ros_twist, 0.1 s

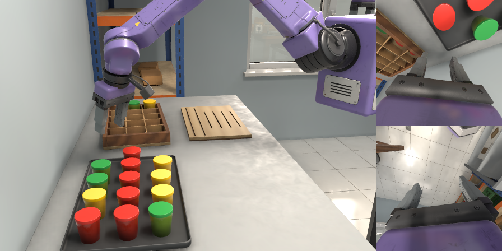R 383 -398 301, 0 0 -100, 0 100 0, 94. L 312 728 113, 28 11 -95, -38 93 0, 56. Base. Camera -525 1014 425, 79 -50 -35, -53 -85 -1

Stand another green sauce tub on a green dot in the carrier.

right_twist: {linear: {x: 0.000, y: 0.000, z: 0.000}, angular: {x: 0.00, y: 0.00, z: 0.00}}
right_gripper: {position: 0.094}
left_twist: {linear: {x: -0.181, y: 0.116, z: -0.013}, angular: {x: 0.04, y: -0.03, z: -0.04}}
left_gripper: {position: 0.056}
cmd_vel: {linear: {x: 0.000, y: 0.000}, angular: {z: 0.00}}
